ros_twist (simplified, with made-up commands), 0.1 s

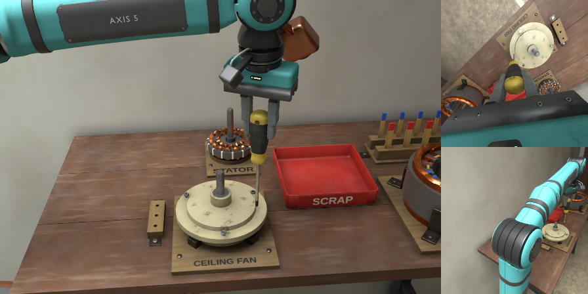R 698 261 252, -1 5 -100, -100 9 1, 31. Camera 841 -394 639, -26 80 -53, 95 30 -3

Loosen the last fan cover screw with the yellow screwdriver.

twist: {linear: {x: -0.061, y: 0.132, z: -0.028}, angular: {x: -0.03, y: -0.02, z: -1.77}}
gripper: {position: 0.022}
